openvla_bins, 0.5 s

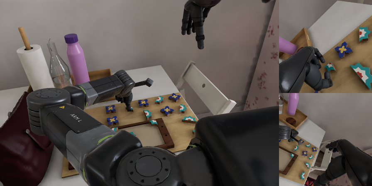R 151 -159 585, 6 82 57, -15 -56 82, 96, tips 15 -12 123, 21 106 124, 4 106 125, -13 107 122, -28 104 102. L -50 62 944, 6 82 56, 15 55 -82, 16, tips 17 -25 107, 17 -69 108, 6 -43 74, -10 -40 66, -21 -39 60. Base. Camera 621, -6 -82 -57

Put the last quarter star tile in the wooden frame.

128 128 128 128 128 128 255 128 128 128 128 128 128 128 128 128 128 128 128 128 128 128 128 130 133 129 120 123 43 128 128 128 128 128 128 128 128 128 128 128 128 128 128 128 128 128 128
